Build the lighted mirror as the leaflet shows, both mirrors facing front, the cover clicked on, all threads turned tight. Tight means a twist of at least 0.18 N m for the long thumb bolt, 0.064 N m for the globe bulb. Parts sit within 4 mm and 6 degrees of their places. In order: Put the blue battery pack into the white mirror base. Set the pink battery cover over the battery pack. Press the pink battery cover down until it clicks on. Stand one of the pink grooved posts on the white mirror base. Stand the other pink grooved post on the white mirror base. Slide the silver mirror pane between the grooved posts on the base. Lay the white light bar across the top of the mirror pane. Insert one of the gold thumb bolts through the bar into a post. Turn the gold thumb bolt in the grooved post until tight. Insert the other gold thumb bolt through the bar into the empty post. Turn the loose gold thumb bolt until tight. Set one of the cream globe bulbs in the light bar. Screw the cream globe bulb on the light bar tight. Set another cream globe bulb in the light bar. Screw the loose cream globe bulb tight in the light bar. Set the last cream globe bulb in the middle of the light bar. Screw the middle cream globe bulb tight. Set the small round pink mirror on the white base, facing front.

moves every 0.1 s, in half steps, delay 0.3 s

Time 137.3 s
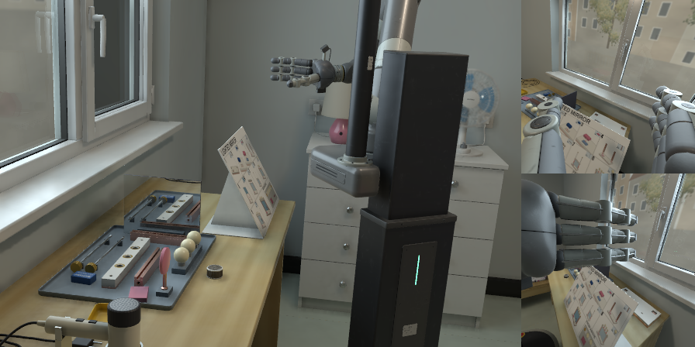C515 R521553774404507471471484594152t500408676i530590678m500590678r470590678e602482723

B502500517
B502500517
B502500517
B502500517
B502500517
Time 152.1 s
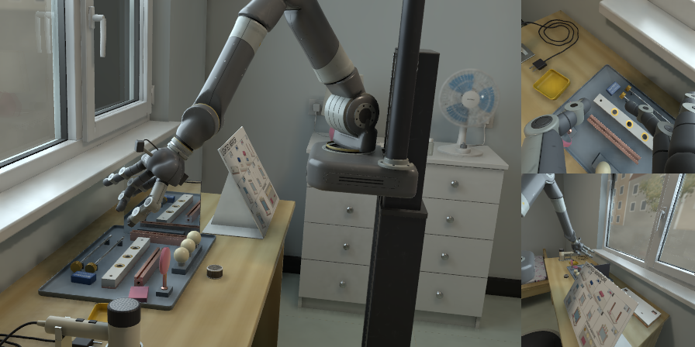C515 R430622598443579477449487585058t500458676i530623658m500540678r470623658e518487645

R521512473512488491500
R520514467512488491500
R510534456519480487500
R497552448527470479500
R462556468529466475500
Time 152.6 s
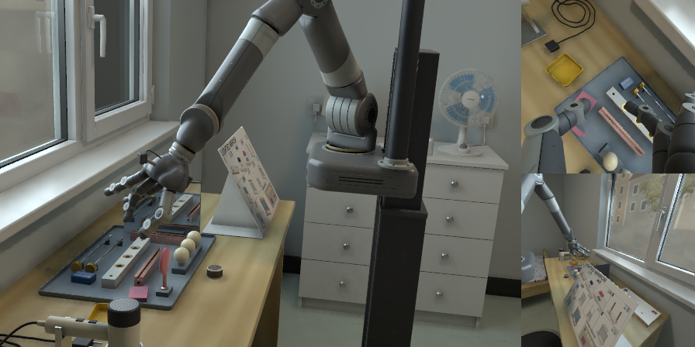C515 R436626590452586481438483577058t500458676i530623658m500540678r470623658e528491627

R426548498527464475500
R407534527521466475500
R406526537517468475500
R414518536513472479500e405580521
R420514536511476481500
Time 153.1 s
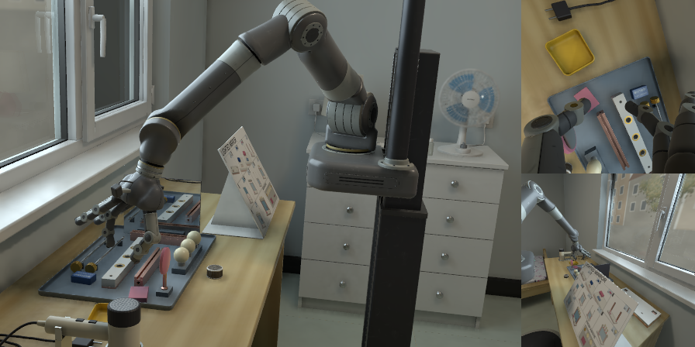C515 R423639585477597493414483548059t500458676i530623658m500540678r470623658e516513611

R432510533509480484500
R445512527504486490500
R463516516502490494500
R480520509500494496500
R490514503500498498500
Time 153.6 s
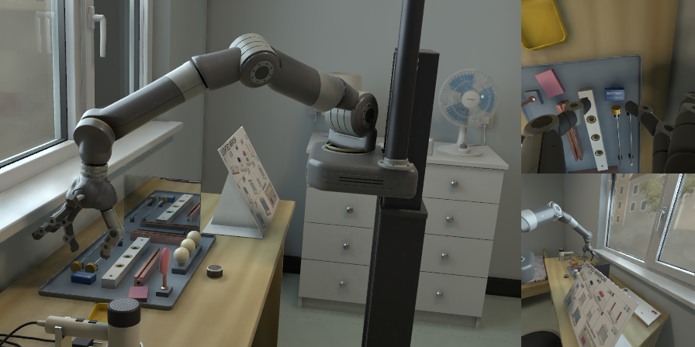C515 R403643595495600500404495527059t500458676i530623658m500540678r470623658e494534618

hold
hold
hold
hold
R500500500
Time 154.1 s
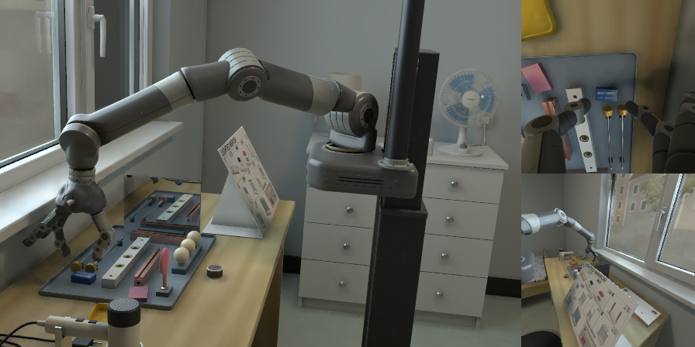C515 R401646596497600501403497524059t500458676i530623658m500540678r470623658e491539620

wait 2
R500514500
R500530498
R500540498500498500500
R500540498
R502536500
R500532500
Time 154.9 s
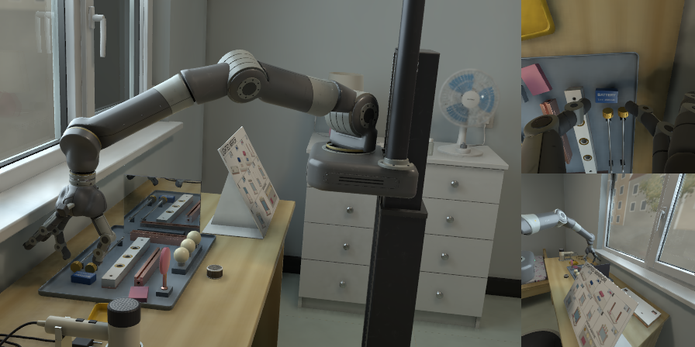C515 R401651596497600501403497524059t500458676i530623658m500540678r470623658e490543620

R498524500
R500518502
R500508502
hold
R500500500
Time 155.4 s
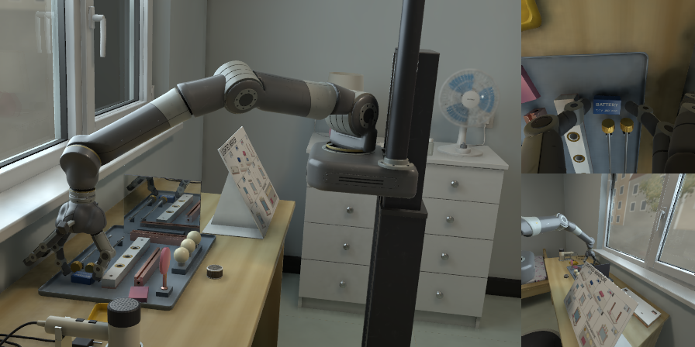C515 R400660596497600501403497523059t500458676i530623658m500540678r470623658e488548620

hold
Rt500504500m500496500
Rt500505500m500495500
Rm500495500
R500500500500502500500t500505500m500495500
Rt500505500m500495500
Rt500501500i500501499m500497499r500501499
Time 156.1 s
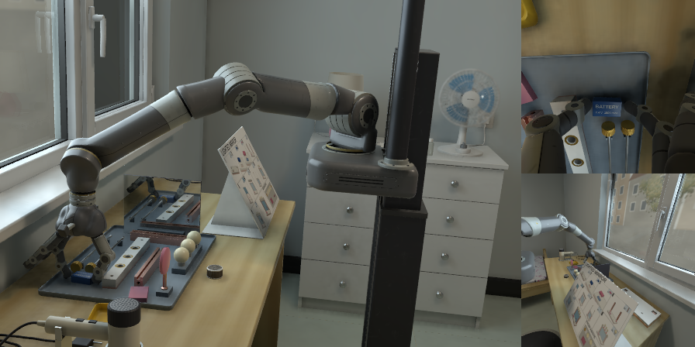C515 R401660596497600501403497523052t500461676i530623658m500537678r470623658e488548620

Rt500505499i500499501m500491498r500499501
R502500502t500509498i500495504m500484496r500495504
Rt500510497i500492507m500483495r500492507
Rt500512497i500491507m500483495r500491507
Ri500492506m500483496r500492506
R500496500i500492506r500492506
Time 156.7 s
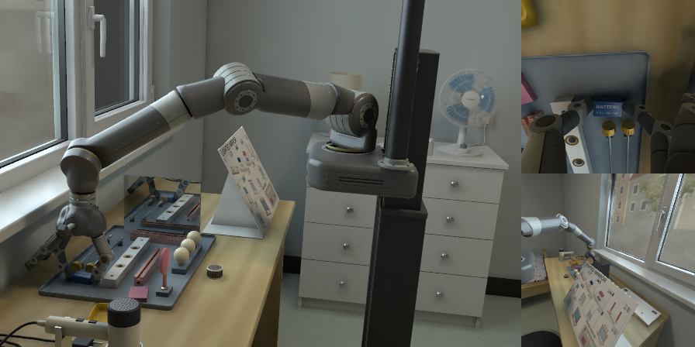C515 R401660596497600501403497524047t500463676i530618662m500533678r470618662e488548620

R500480500i500493505r500493505
R502460502500502502500
R507444510500504504500i500499501r500499501
R517434523500508508500
R528430539499512512500
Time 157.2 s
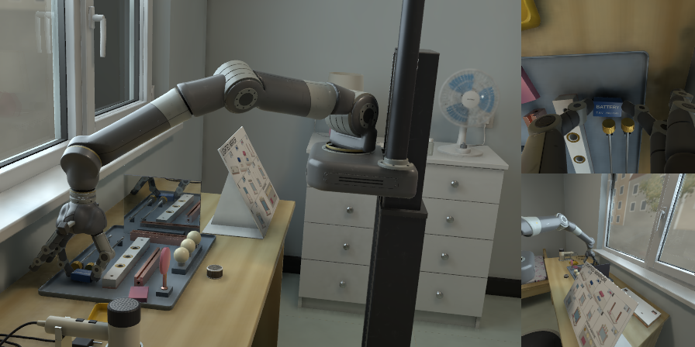C515 R401656596496600500403496525046t500464676i530607671m500533678r470607671e489544620

R537428554497514514500e558394499
R543426560497516514500
R543424562497520516500
R543426564495522518500
R543428568495522518500
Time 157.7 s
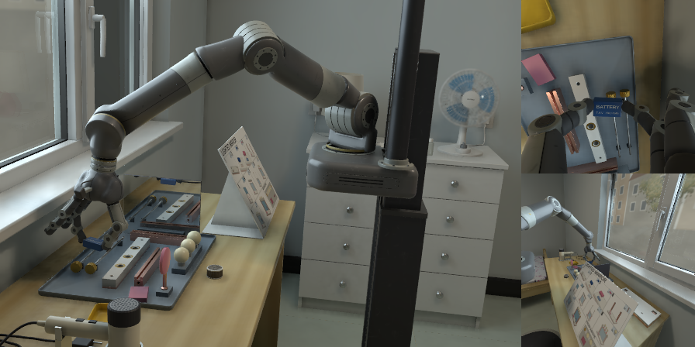C515 R409637608484599499408486536046t500464676i530606671m500533678r470606671e503517620

R542434574493522518500
R540440578493522518500
R538450586493524516500
R534458590491524514500
R529466596489524511500
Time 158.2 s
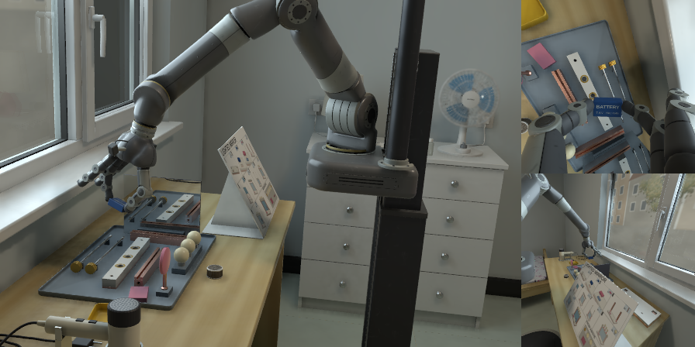C515 R420618627466594498421473555046t500464676i530606671m500533678r470606671e522493630

R527474601488526509500
R523484603488526507500
R519492601488526505500
R517496603488526501500
R517498605488524499500
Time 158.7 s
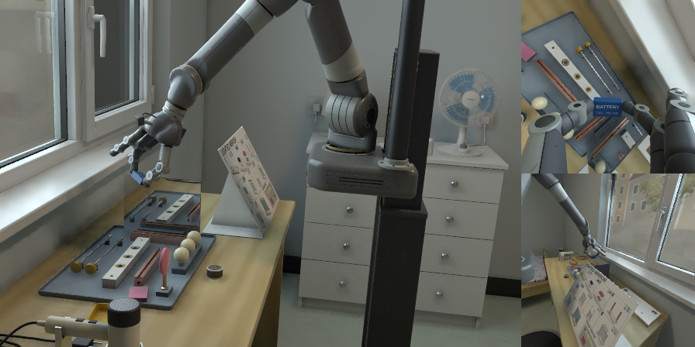C515 R428609654455589497441472575046t500464676i530606671m500533678r470606671e530480649

R515502605488524495500
R513504605490526492500e483502523
R509510603491526490500e469510510
R507518602491524486500
R503526602493524484500
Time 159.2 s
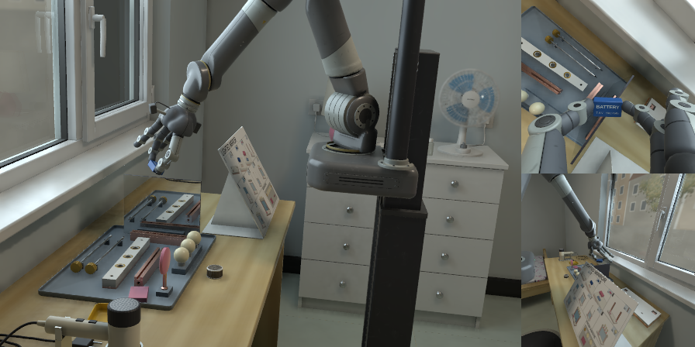C515 R432609683456590498461483590046t500464676i530606671m500533678r470606671e529477663

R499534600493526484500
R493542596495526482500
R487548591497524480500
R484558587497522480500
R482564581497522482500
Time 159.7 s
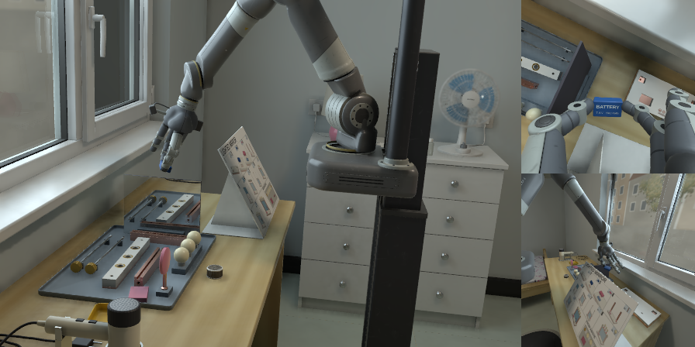C515 R433617711470595500482495598046t500464676i530606671m500533678r470606671e512486666

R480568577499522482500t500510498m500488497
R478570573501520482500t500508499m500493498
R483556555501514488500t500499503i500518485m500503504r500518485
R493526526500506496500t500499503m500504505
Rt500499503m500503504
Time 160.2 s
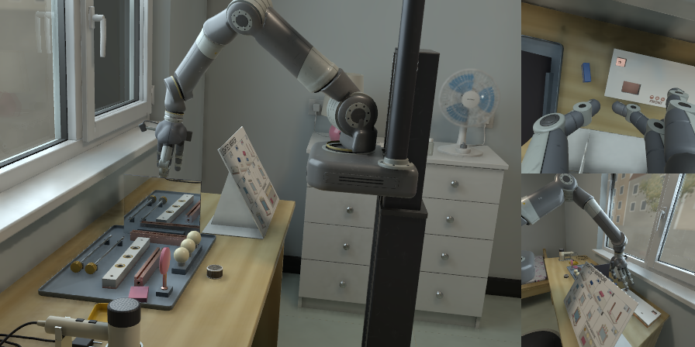C515 R428635733490599501502499600014t500477673i530606671m500514673r470606671e488508673

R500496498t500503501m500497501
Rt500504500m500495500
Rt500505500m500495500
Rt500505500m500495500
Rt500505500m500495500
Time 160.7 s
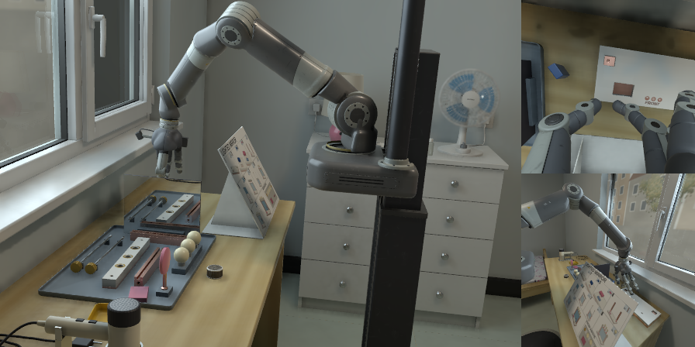C515 R427639737492600502505499600015t500478676i530619662m500516678r470619662e485512675

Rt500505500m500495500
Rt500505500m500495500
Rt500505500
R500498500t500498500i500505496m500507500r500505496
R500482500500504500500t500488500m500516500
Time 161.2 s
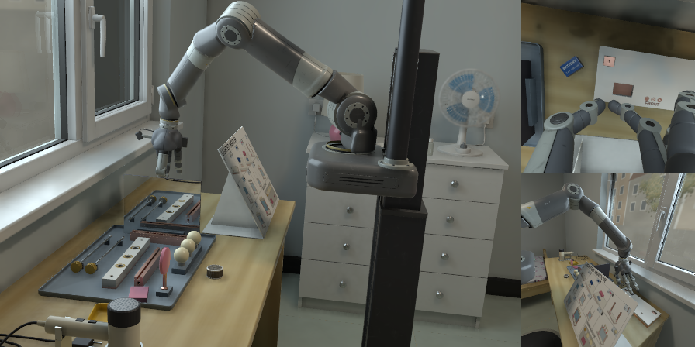C515 R427639736491600502505499600001t500484676i530619662m500509678r470619662e485512675

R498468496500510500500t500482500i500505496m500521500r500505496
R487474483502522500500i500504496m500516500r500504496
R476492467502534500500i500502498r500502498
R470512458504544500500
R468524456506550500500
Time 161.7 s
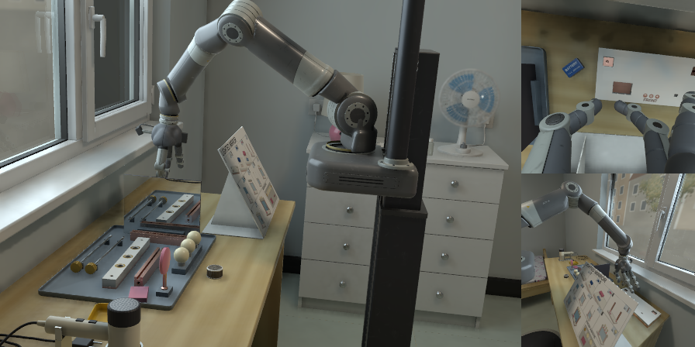C515 R426634735491600503514498599031t500472676i530623658m500527678r470623658e487511671

R466526454506552502500
R466526454504554504500
R468524456504552506500
R472524461506546504500
R474522463504538504500
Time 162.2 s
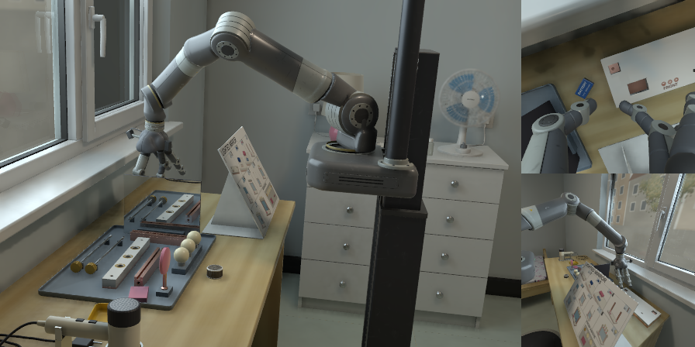C515 R417639723493599510558495581038t500468676i530625657m500530678r470625657e482522655

R476522467504532504500
R483524479504524504500
R491524488502516502500
R496514496500508502500
hold
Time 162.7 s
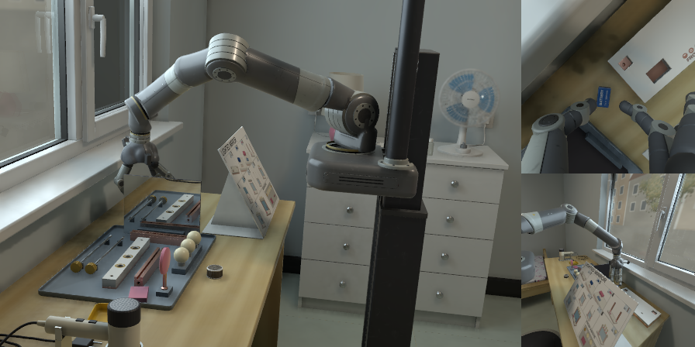C515 R411646714494598517583495556038t500468676i530625657m500530678r470625657e480534643

hold
hold
hold
hold
R500500500
hold
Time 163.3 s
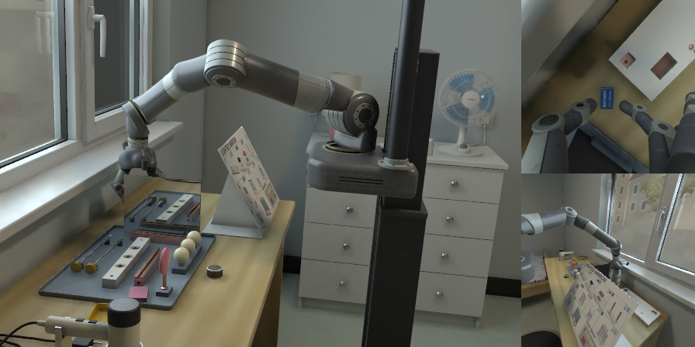C515 R410648713494598517585496553038t500468676i530625657m500530678r470625657e480536642

hold
R502514500
R502528500
R502538500
R502540498
R502536500e492526500
R502530500e494524498
R500524500
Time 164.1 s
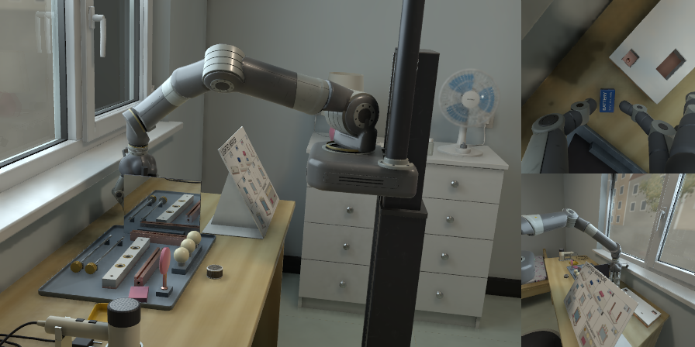C515 R410655713494598517585496553038t500468676i530625657m500530678r470625657e478540643

R500516500
R500510500
hold
hold
R500498500
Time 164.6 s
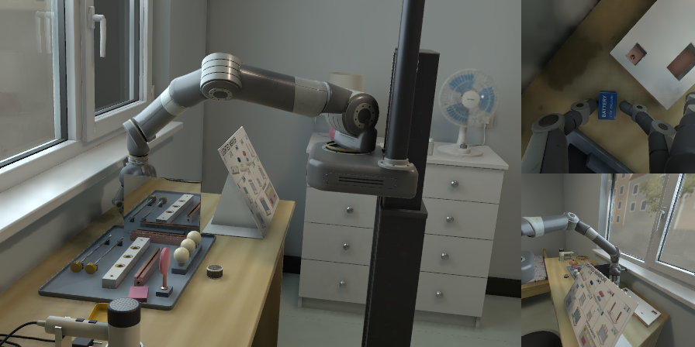C515 R411661713494598517585496553038t500468676i530625657m500530678r470625657e477544643

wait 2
Rt500505500m500494500
hold
Rt500505500
Rt500505500m500494500
Rt500502499m500497499
Rt500505498i500496503m500491497r500496503
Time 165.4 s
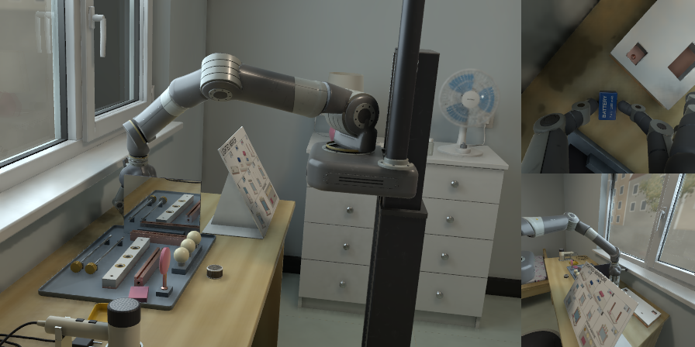C515 R411661713494598517585496553030t500472676i530625657m500525678r470625657e477544643

Rt500509497i500493506m500485494r500493506
Rt500511497i500493506m500483494r500493506
Ri500492506r500492506
Ri500492506r500492506
Ri500492506r500492506
Ri500492505r500492505
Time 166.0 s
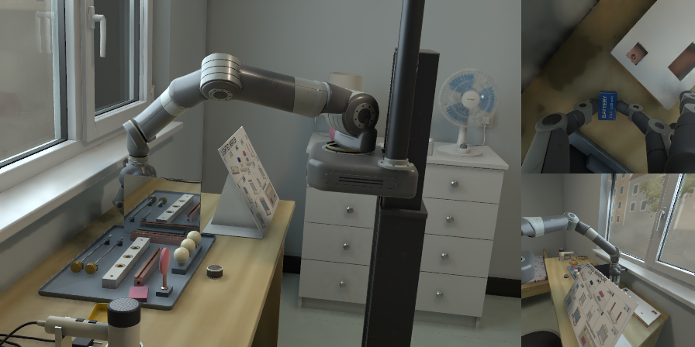C515 R411661713494598517585496553026t500473676i530617664m500523678r470617664e477544643

Ri500492505r500492505
Ri500492505r500492505
Ri500492505r500492505
hold
hold
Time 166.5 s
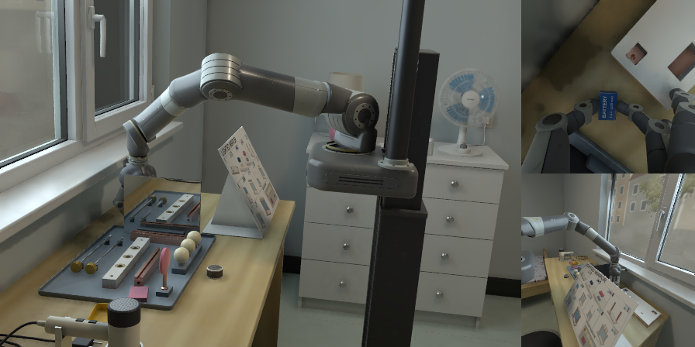C515 R411661713494598517585496553026t500473676i530607670m500523678r470605672e477544643

R500484498
R500466502498504500500
R505452514498512500500
R513452527498518500500
R518464541498526500500
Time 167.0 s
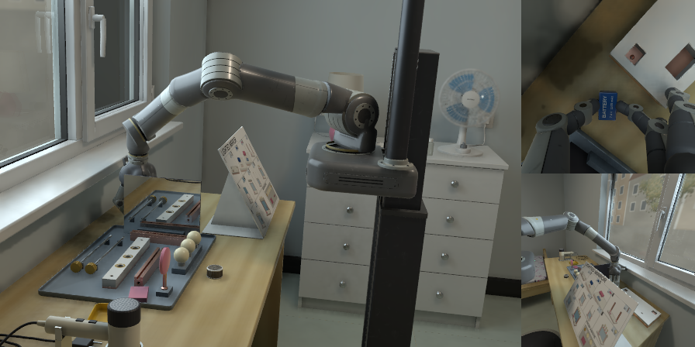C515 R411657713495598517585496552026t500473676i530601674m500523678r470599675e478542642

R523480553500530500500
R523490557500532500500
R523494555498534500500
R523496557500534500500
R523500555502534498500
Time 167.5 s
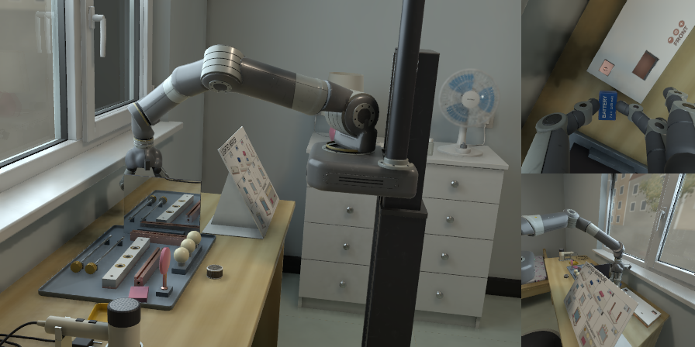C515 R416649725499599517596496529026t500473676i530600674m500523678r470599675e477539647

R523500553502530498500
R522500549500526500500
R520500547500524500500
R518502543502520500500
R513512529502514500500
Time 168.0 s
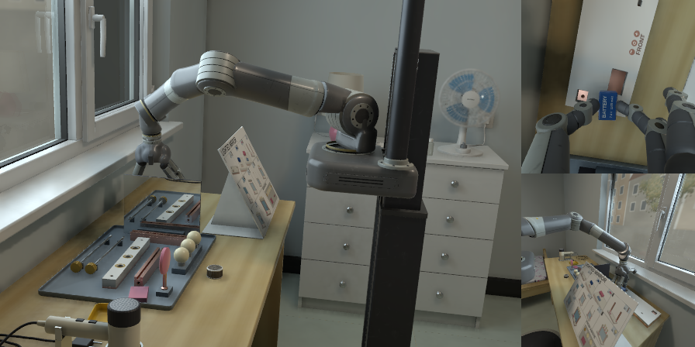C515 R422649739504599516600496499026t500473676i530600674m500523678r470599675e474543655

R509518516502508500500
R504514506
R500504502500502500500
hold
hold
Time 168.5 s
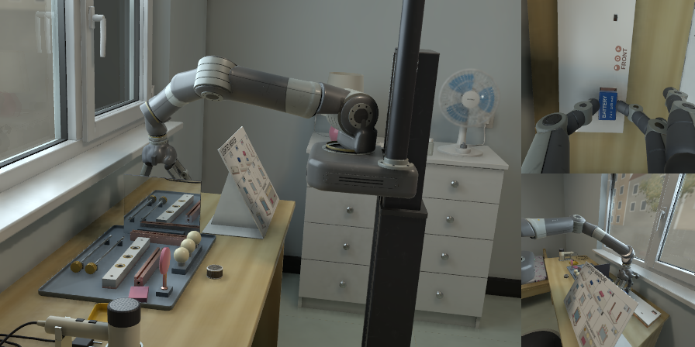C515 R425652747506598517599496487026t500473676i530600674m500523678r470599675e472547659

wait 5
R500502500
R500504500502500500500
R502508500
R502508500
R502508500
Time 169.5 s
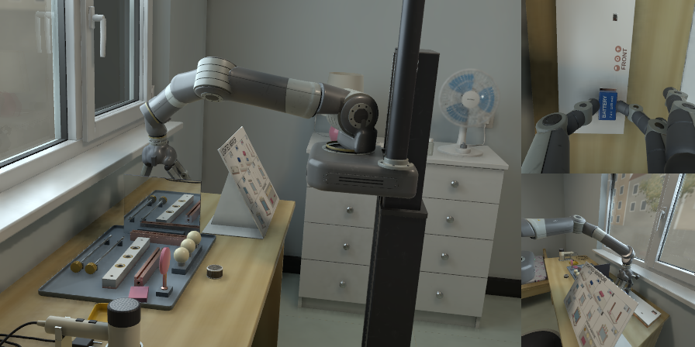C515 R425652747507598517599496486026t500473676i530600674m500523678r470599675e472548659

R500508500
R500508500
hold
hold
hold
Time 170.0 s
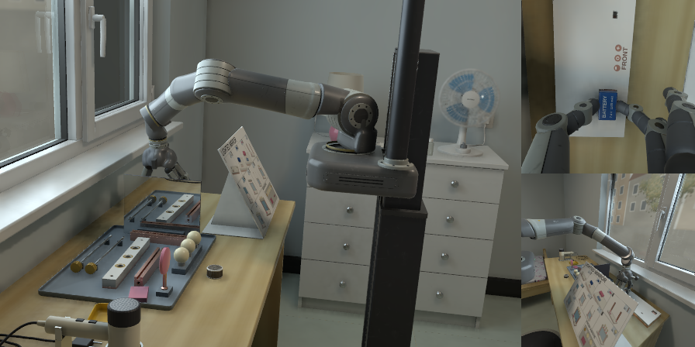C515 R426655747507598518599496486026t500473676i530600674m500523678r470599675e472549659

Rt500506498m500492498
Rt500499500m500499500
Rt500498500m500501500
Rt500497500m500502500
Rt500497500m500504500
R500498498t500496500i500507496m500505500r500507496
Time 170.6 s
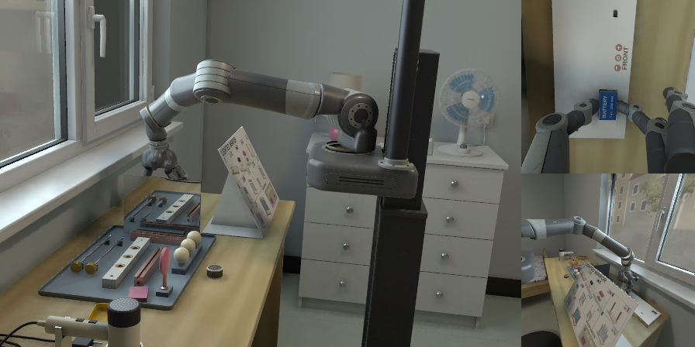C515 R426655747507598518599496486029t500472676i530600674m500524678r470599675e472549659

R500490498i500514491m500505500r500514491
R498478498i500514491r500519488e502494492
R498472498i500513491r500517487
R500474496t500499500i500512491r500512490
R500484498i500509492r500507494
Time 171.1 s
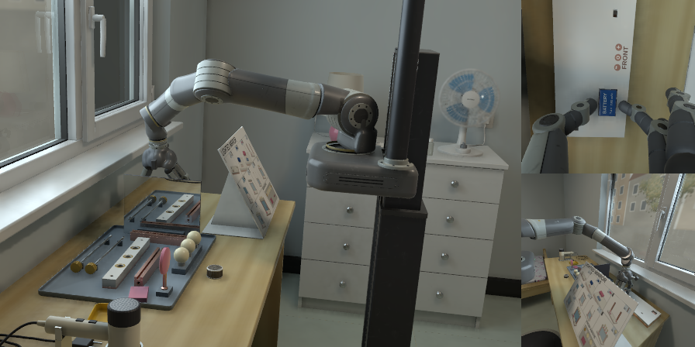C515 R425653747506598518599496486039t500468676i530609669m500530678r470608670e472548658

R500494500r500505496
Ri500505496
hold
R500498498t500496500i500505496m500504500
R497486486498496502500t500495500i500504497m500505500
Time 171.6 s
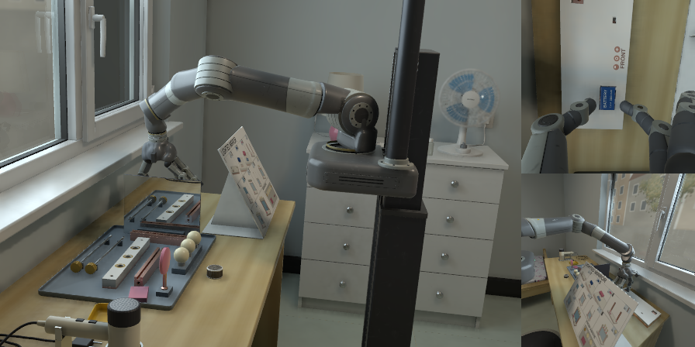C515 R425649746507598518599496486040t500467676i530620661m500531678r470624657e473546657

R493472474498490504500t500496500i500502498
R490460461498484504500
R484452451496480506500
R483442443496476508500i500502498
R481432435496470510500
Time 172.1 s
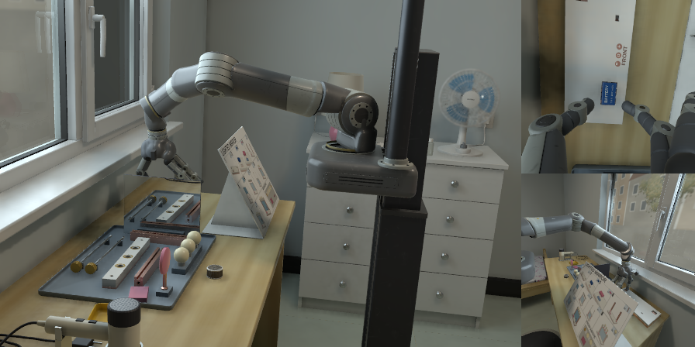C515 R424644742504599517600498492049t500463676i530624658m500535678r470625657e475540654

R480428429495466512500
R480428427497462512500
R480430425497458514500
R482434421499456514500
R486442415501456514500e562436471
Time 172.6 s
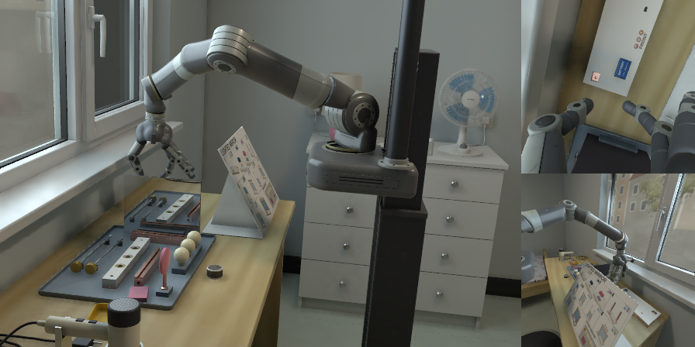C515 R418627724490599512598507520050t500463676i530623659m500536678r470625657e486521644

R488448409503454514500
R493456408505452514500
R495464404507452516500
R499474400511452515500
R503480396513450513500
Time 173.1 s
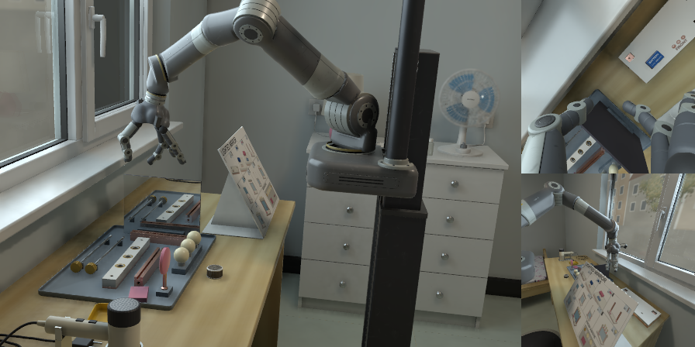C515 R414610701472596506578519559050t500462676i530623659m500536678r470625657e503502638

R505490394515450511500
R507496398517450511500
R507498396520450509500
R509498394522450505500e539490476
R509500394524450503500e534500468
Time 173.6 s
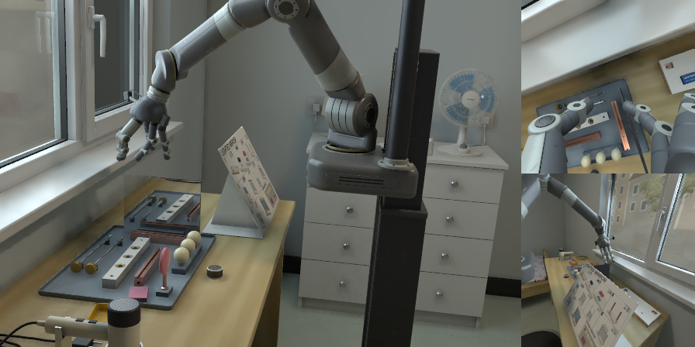C515 R414605672459591501539517591050t500462676i530623659m500536678r470625657e520491634

R507502394524450501500e530506465
R507500394524452497500
R507500394526452495500
R507500394526450491500
R507500394525452489500
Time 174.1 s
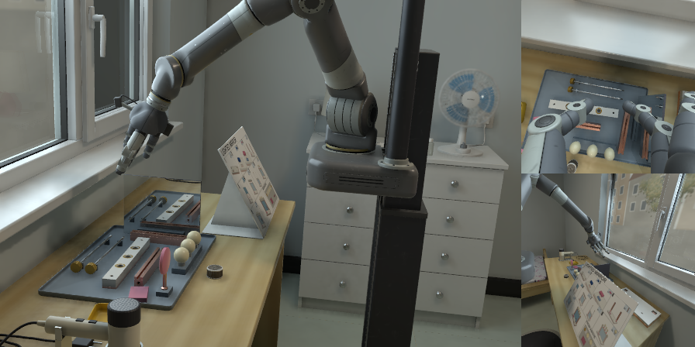C515 R416604643455589500491495599050t500462676i530623659m500536678r470625657e530491625

R505500396525454487500
R507500394523452483500
R509504394521452481500
R509510398521454481500
R515522401519456479500
